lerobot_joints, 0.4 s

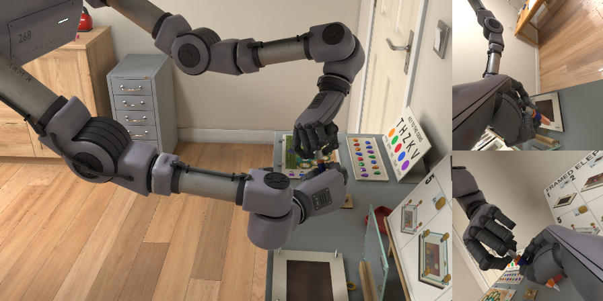R joints 39 -8 44 86 -57 -30, 638 73 193, -13 96 -26, 93 21 30, 8, tips 15 34 124, 21 58 125, 5 57 125, -12 43 56, -28 40 51. L joints 54 -7 50 38 -108 -126, 630 82 216, 30 -25 -92, 70 71 4, 7, tips 15 -30 108, 22 -61 109, 5 -44 70, -11 -40 62, -27 -38 56. Torso joints 632. Base. Camera 705 -779 712, -27 83 -49, 96 29 -3
{"right_j1.pos": 38.8, "right_j2.pos": -8.1, "right_j3.pos": 44.2, "right_j4.pos": 85.9, "right_j5.pos": -56.8, "right_j6.pos": -30.0, "right_grip.pos": 9, "right_thumb_x.pos": 15.0, "right_thumb_y.pos": 34.2, "right_thumb_z.pos": 124.0, "right_index_x.pos": 21.4, "right_index_y.pos": 58.0, "right_index_z.pos": 124.7, "right_middle_x.pos": 5.0, "right_middle_y.pos": 57.0, "right_middle_z.pos": 124.7, "right_ring_x.pos": -11.8, "right_ring_y.pos": 42.8, "right_ring_z.pos": 56.0, "right_little_x.pos": -27.7, "right_little_y.pos": 40.1, "right_little_z.pos": 50.9, "left_j1.pos": 54.1, "left_j2.pos": -7.4, "left_j3.pos": 50.1, "left_j4.pos": 38.0, "left_j5.pos": -108.1, "left_j6.pos": -125.6, "left_grip.pos": 7, "left_thumb_x.pos": 14.5, "left_thumb_y.pos": -30.5, "left_thumb_z.pos": 108.1, "left_index_x.pos": 22.2, "left_index_y.pos": -61.2, "left_index_z.pos": 109.1, "left_middle_x.pos": 5.0, "left_middle_y.pos": -43.6, "left_middle_z.pos": 69.9, "left_ring_x.pos": -11.4, "left_ring_y.pos": -40.2, "left_ring_z.pos": 62.1, "left_little_x.pos": -27.2, "left_little_y.pos": -37.8, "left_little_z.pos": 55.9, "t1.pos": 631.9, "forward.pos": 0.0, "left.pos": 0.0, "turn_left.pos": 0.0}

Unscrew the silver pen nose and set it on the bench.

{"right_j1.pos": 38.8, "right_j2.pos": -8.2, "right_j3.pos": 44.3, "right_j4.pos": 85.8, "right_j5.pos": -56.9, "right_j6.pos": -29.8, "right_grip.pos": 0, "right_thumb_x.pos": 19.6, "right_thumb_y.pos": 68.8, "right_thumb_z.pos": 106.9, "right_index_x.pos": 20.5, "right_index_y.pos": 40.8, "right_index_z.pos": 116.8, "right_middle_x.pos": 5.0, "right_middle_y.pos": 36.1, "right_middle_z.pos": 111.9, "right_ring_x.pos": -11.6, "right_ring_y.pos": 42.0, "right_ring_z.pos": 55.6, "right_little_x.pos": -27.4, "right_little_y.pos": 39.7, "right_little_z.pos": 51.2, "left_j1.pos": 58.3, "left_j2.pos": -9.8, "left_j3.pos": 42.5, "left_j4.pos": 30.3, "left_j5.pos": -110.5, "left_j6.pos": -138.6, "left_grip.pos": 0, "left_thumb_x.pos": 16.0, "left_thumb_y.pos": -34.5, "left_thumb_z.pos": 108.2, "left_index_x.pos": 22.1, "left_index_y.pos": -58.1, "left_index_z.pos": 109.0, "left_middle_x.pos": 5.0, "left_middle_y.pos": -43.6, "left_middle_z.pos": 74.2, "left_ring_x.pos": -11.4, "left_ring_y.pos": -40.3, "left_ring_z.pos": 66.3, "left_little_x.pos": -27.2, "left_little_y.pos": -37.9, "left_little_z.pos": 59.0, "t1.pos": 631.8, "forward.pos": 0.0, "left.pos": 0.1, "turn_left.pos": 0.0}
